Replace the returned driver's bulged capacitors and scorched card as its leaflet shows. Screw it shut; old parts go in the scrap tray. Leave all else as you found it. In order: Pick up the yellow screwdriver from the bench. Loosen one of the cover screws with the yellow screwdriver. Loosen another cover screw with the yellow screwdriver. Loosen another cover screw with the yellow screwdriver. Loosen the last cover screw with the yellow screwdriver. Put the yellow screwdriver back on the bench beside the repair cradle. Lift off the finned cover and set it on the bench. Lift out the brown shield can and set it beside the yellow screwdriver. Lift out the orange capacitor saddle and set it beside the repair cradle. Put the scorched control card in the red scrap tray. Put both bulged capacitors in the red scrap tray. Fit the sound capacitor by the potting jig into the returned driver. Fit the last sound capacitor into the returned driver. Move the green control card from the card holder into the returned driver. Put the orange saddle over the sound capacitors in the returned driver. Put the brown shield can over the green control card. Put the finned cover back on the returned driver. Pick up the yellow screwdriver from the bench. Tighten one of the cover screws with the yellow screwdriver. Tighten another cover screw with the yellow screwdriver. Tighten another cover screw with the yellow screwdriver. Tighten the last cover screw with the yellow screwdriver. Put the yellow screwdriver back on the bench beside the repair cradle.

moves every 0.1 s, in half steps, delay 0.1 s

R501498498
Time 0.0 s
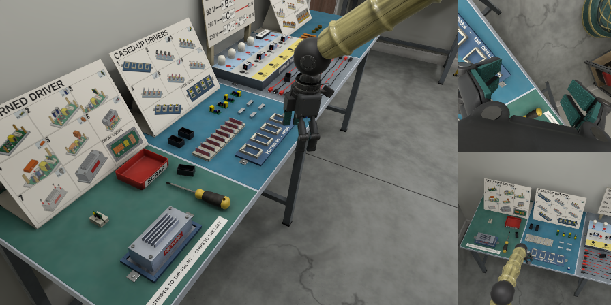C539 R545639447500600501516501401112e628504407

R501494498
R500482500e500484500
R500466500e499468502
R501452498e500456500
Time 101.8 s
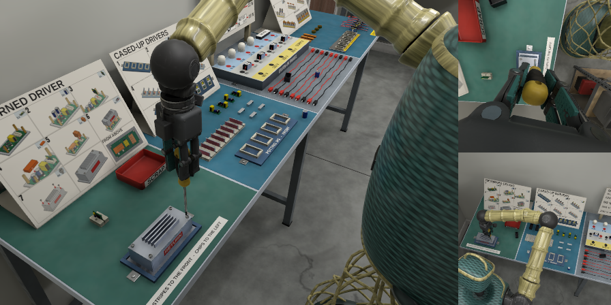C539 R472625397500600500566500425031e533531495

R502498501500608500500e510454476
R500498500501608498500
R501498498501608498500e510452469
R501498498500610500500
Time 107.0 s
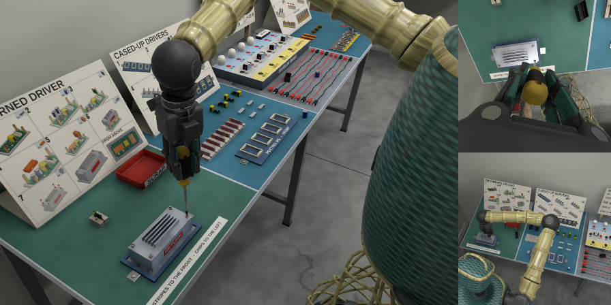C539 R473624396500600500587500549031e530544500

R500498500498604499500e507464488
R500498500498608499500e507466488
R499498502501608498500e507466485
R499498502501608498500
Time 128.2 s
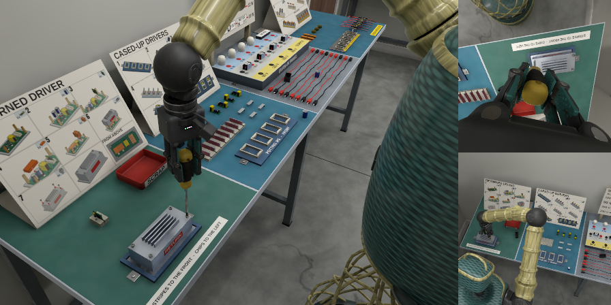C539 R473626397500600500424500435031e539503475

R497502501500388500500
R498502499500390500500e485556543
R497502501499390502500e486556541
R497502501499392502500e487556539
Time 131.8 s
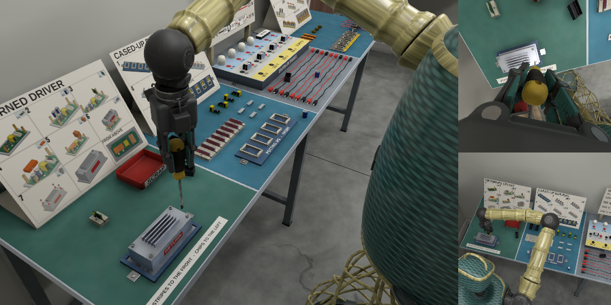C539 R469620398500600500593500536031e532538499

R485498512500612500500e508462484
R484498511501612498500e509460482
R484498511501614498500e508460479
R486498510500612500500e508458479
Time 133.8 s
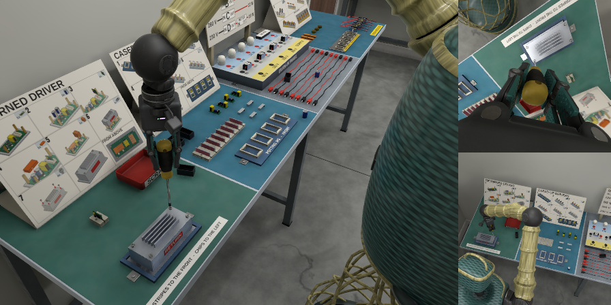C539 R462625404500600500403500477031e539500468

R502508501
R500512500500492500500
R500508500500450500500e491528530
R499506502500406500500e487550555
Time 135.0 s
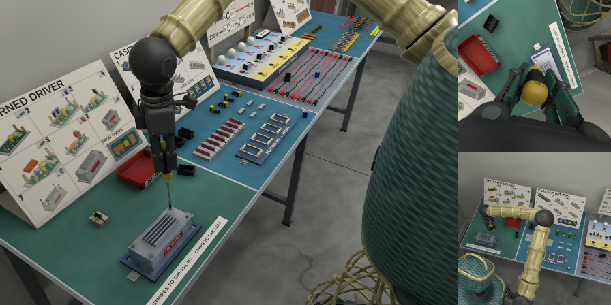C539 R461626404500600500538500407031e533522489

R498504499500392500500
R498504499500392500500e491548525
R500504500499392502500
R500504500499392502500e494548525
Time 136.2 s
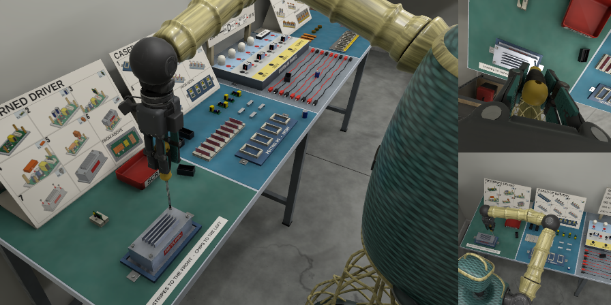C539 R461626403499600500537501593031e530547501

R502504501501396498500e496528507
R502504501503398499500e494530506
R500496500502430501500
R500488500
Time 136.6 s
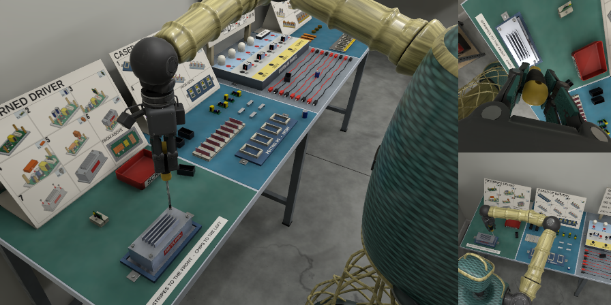C539 R462626403500600500465500594031e529553503

R500486500501530498500e502486497
R501490498501576498500e501478491
R498498499500598500500e503474492
R498498499500602500500e504470490
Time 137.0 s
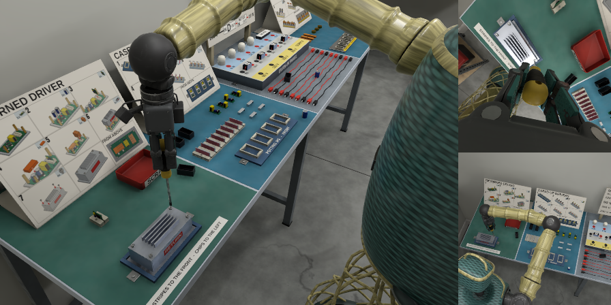C539 R462624403500600500495500600031e529551502

R500498500500604500500e504470490
R498498499500604500500e504470490
R498498499500604500500e503468488
R500500500501604498500e503470488
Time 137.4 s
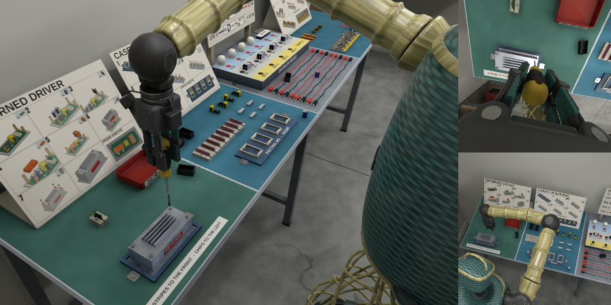C539 R461624403500600500566500575031e530544500

R500500500501604498500
R500498500500606500500e507462485
R500498500500608500500e507464485
R500498500500608500500e507466485
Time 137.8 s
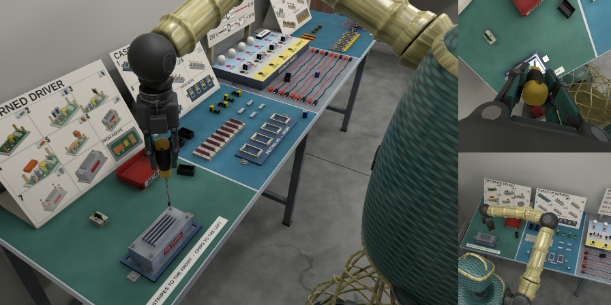C539 R461624403500600500600500507031e531537497

R499498502500608500500
R500500500500610500500e508458479
R501498498500608500500
R502498501499608497500e509456475
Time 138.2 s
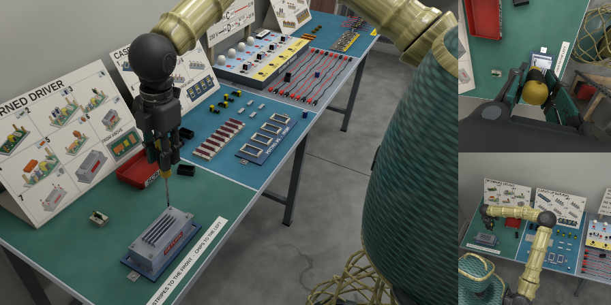C539 R461625403500600500573500432031e533528493

R502498501498608499500e509458475
R502500501500608500500e509456470
R503498499501610498500e509452463
R501498498501612498500
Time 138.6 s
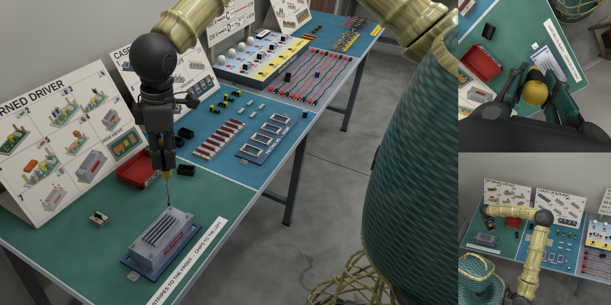C539 R461625404500600500502500400031e534519487

R501498498500614500500e511446452
R501500498500612500500
R503500499500616500500e512448444
R501498498500618500500
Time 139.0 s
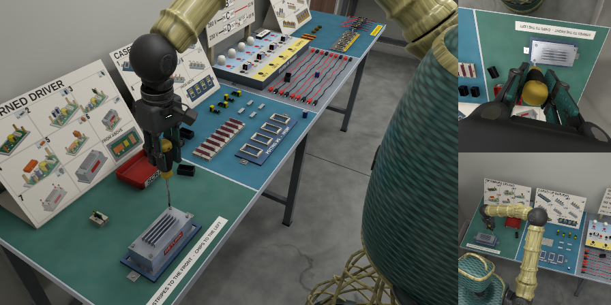C539 R462625404500600500426500432031e537507477

R501498498500588500500
R500498500500542500500e505482477
hold
hold
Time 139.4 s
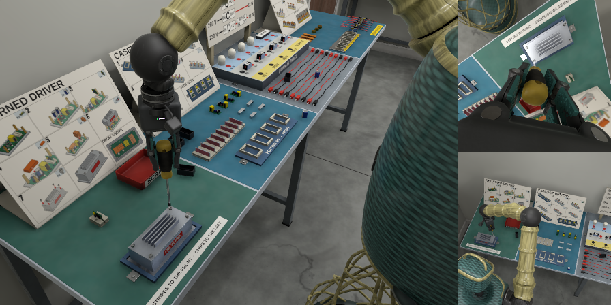C539 R462625404500600500403500477031e539499467

hold
R502500497
R501504498
R500510500
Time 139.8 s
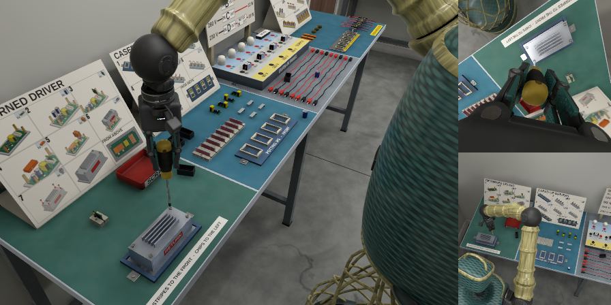C539 R462625404500600500403500477031e539499467

R500510500500492500500
R500506500500450500500e493526531
R501502503500406500500e487548558
R499502506500388500500
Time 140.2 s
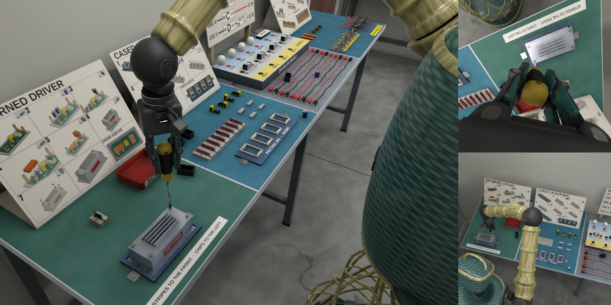C539 R462626403500600500411500454031e538502469

R498502503500384500500e488558561
R500502500500386500500
R498502499500388500500e488556549
R497502501499390502500e489556545
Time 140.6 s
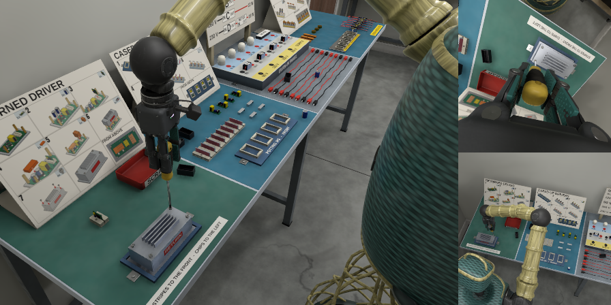C539 R461626404500600500477500403031e535513482

R499502502499392502500e491554541
R500502500499390502500
R500502500500392500500e491548530
R499502497500392500500
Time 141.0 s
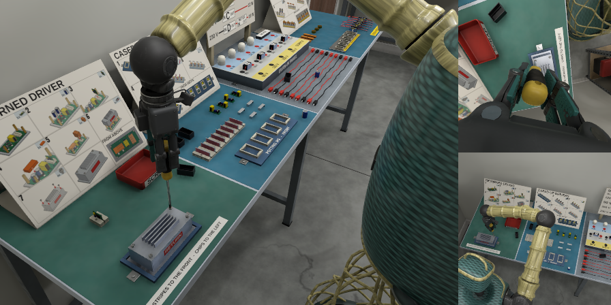C539 R461626404500600500555500417031e533524490

R498502499500392500500e491546522
R501502498500392500500e492546524
R501502498499390502500
R501502498500390500500e494540517
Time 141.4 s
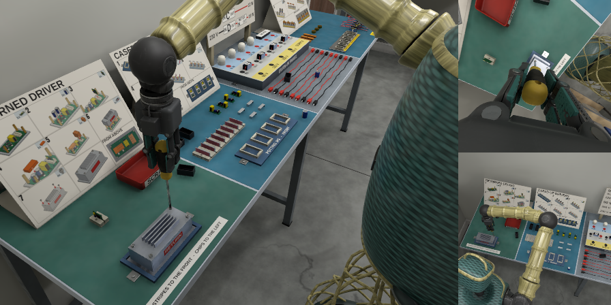C539 R461626404500600500598500482031e531534495

R501502498500394500500
R501502498500396500500e495538516
R503502499500398500500
R502502501500396500500e494538513
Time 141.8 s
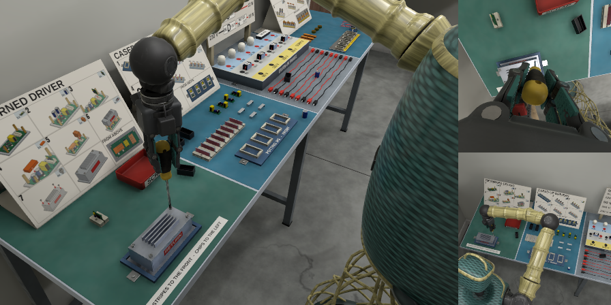C539 R461626403499600500582501557031e530541499

R502502501501396498500
R502502501501396498500e495532508
R503502499501396498500
R503502499501396498500e496528507
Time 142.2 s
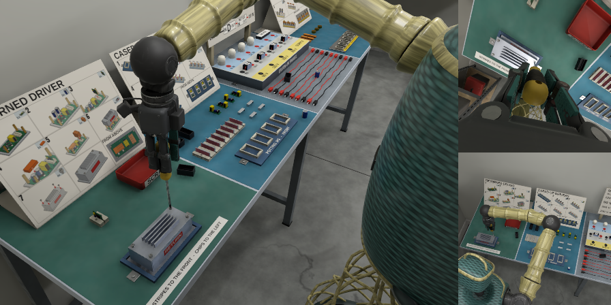C539 R461626404499600500518501598031e530548502

R502502501502400501500e493528503
R500496500502432501500
R500488500
R500486500501528498500e500488496
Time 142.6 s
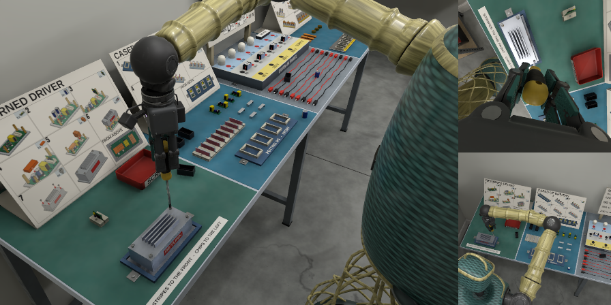C539 R462626404500600499461500592031e529553503

R499492497501576498500e501480494
R499498497500600500500e504472493
R498498499500604500500e504468490
R500498500500602500500e504470490
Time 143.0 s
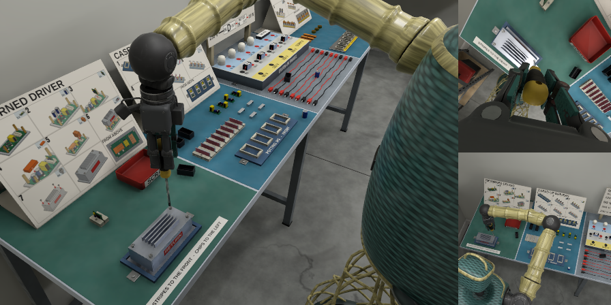C539 R461624404500600500514500599031e530549502

R500498500500604500500e504472490
R500500500501604498500
R499500497500604500500e502468485
R498498499500604500500
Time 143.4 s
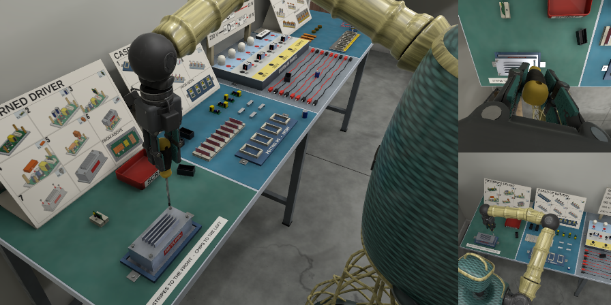C539 R461624404500600500580500561031e530542500

R500498500500604500500e506466487
R499496502500606500500
R500500500500608500500e506464483
R500498500500608500500
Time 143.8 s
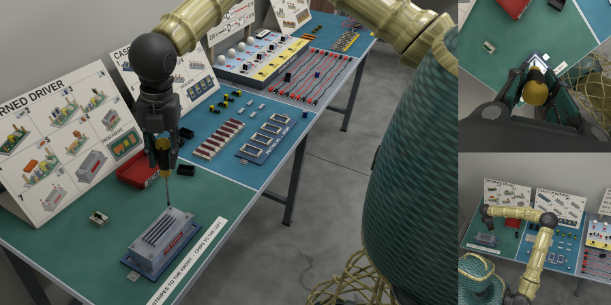C539 R461624404499600500599501487031e532534496

R502500501499608497500e507460478
R500496500498610499500e507460478
R500498500500610500500
R502500501500608500500e509454470
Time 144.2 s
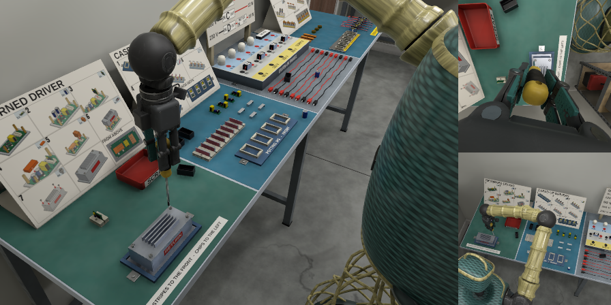C539 R461624404500600500559500419031e533526492

R501498498501608498500e508456468
R501498498501610498500e509452463
R501498498500612500500
R503500499500612500500e512446454
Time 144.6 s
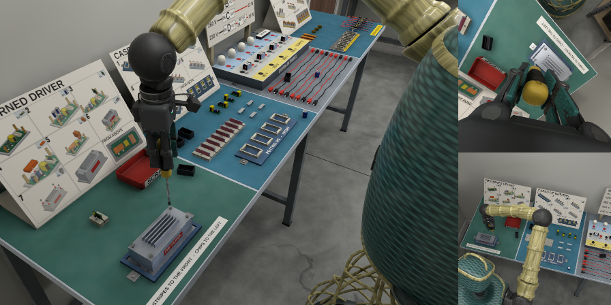C539 R461624404500600500481500402031e535515484

R503498499500614500500e513450452
R501500498498616499500
R501500498500616500500e512446435
R501498498500588500500
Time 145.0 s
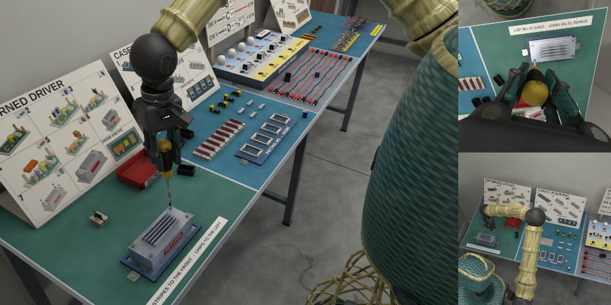C539 R462625404500600500414500450031e538504473

R501498498500540500500
hold
R499500502500500500500
hold
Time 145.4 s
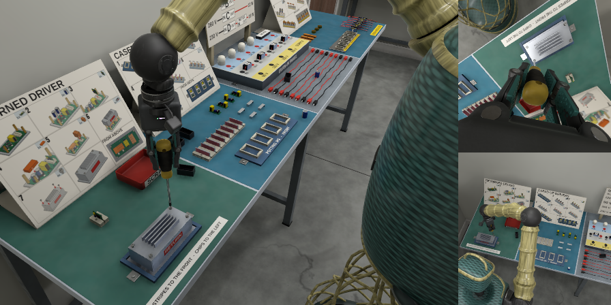C539 R462625404500600500403500477031e539498466

R499500497
R501502498
R500506500
R500510500
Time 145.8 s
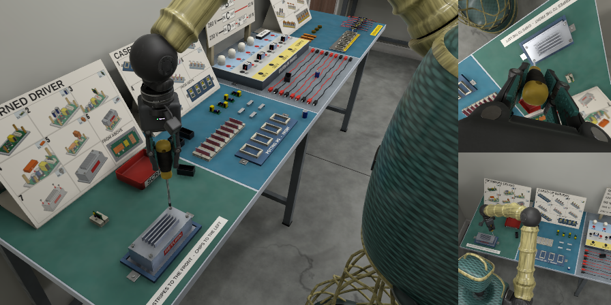C539 R462625404500600500403500477031e539498466

R500508500500470500500
R500504500500422500500e488540549
R499502502500392500500e485556566
R498502503500386500500e486560564
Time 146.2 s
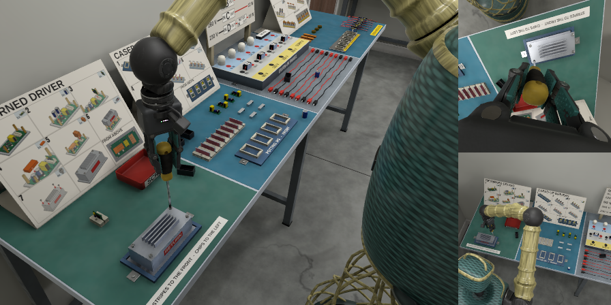C539 R462626404500600500418500442031e537502471

R500502500499386502500
R501502498499386502500e488556549
R500502500499386502500e488558549
R499502502499388502500e489558545
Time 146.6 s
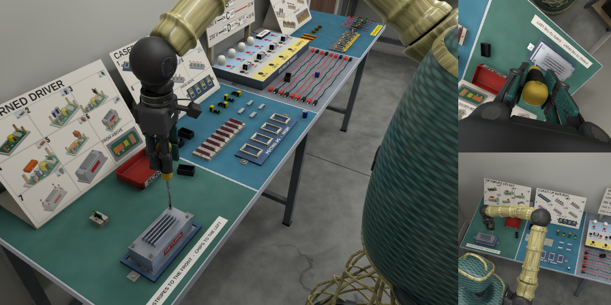C539 R461626404500600500489500401031e535514483

R499502502499392502500
R500502500500392500500e490550531
R501502498502392501500
R500502500500390500500e492548528
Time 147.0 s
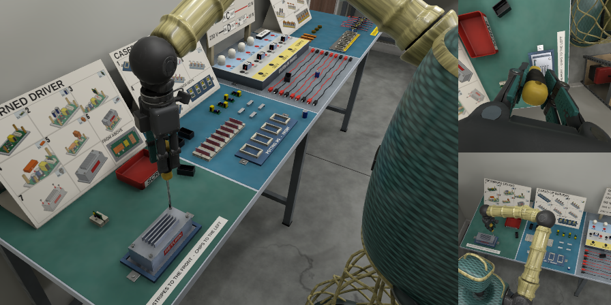C539 R461626404500600500565500424031e533525491

R500502500500392500500
R500502500500392500500e494546525
R500502500500392500500
R500502500500392500500e495542520
